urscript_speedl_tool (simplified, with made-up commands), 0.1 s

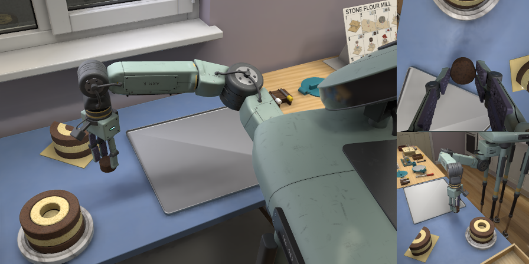R -231 723 792, 0 100 0, -79 0 62, 43. Base. Camera 872, 1 62 78, 100 -2 0

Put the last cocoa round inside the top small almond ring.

speedl(in_tool([0.239, 0.004, -0.030, 0.00, 0.00, 0.00]), a=5)
rq_move(164)
set_base([0.000, 0.000, 0.00])
